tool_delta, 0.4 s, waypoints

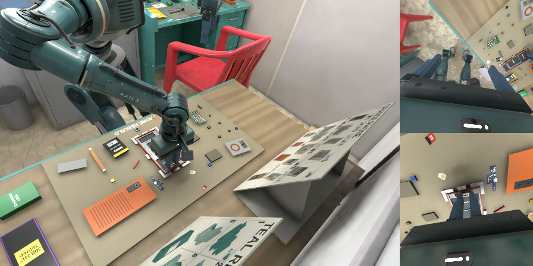R -14 578 424, 0 100 1, -76 0 -65, 15. L 70 341 794, 0 100 0, -25 0 -97, 110. Base. Camera 614, 9 72 69, 99 -12 0

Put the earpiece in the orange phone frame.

R500500507500500500485 L500500500 B500500500
